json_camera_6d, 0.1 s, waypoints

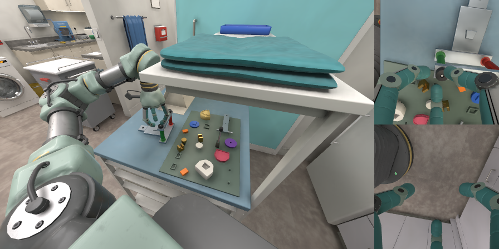R 483 425 150, 0 77 64, 81 38 -45, 70, tips 0 -43 147, 38 22 147, -37 21 147. L -130 -13 544, 0 77 64, -43 -58 70, 24, tips 0 20 147, 17 -9 147, -17 -10 146. Base. Head 34 40. Camera 479, 0 -76 -65
{"right": {"position": [0.483, 0.425, 0.150], "rotation": [0.591, -0.520, 0.617, 0.807, 0.378, -0.454], "gripper": 0.070, "thumb": [0.000, -0.043, 0.147], "index": [0.038, 0.022, 0.147], "middle": [-0.037, 0.021, 0.147]}, "left": {"position": [-0.130, -0.013, 0.544], "rotation": [-0.905, 0.272, -0.328, -0.426, -0.579, 0.695], "gripper": 0.024, "thumb": [0.000, 0.020, 0.147], "index": [0.017, -0.009, 0.147], "middle": [-0.017, -0.010, 0.146]}, "base": [0.000, 0.000, 0.000], "head": [0.599, 0.699]}

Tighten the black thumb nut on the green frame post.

{"right": {"position": [0.483, 0.425, 0.150], "rotation": [0.592, -0.518, 0.617, 0.806, 0.377, -0.457], "gripper": 0.070, "thumb": [0.000, -0.043, 0.147], "index": [0.037, 0.022, 0.146], "middle": [-0.037, 0.021, 0.147]}, "left": {"position": [-0.124, -0.021, 0.542], "rotation": [-0.983, 0.120, -0.139, -0.184, -0.629, 0.755], "gripper": 0.027, "thumb": [0.000, 0.021, 0.147], "index": [0.019, -0.011, 0.146], "middle": [-0.019, -0.011, 0.146]}, "base": [0.000, 0.000, 0.000], "head": [0.588, 0.701]}
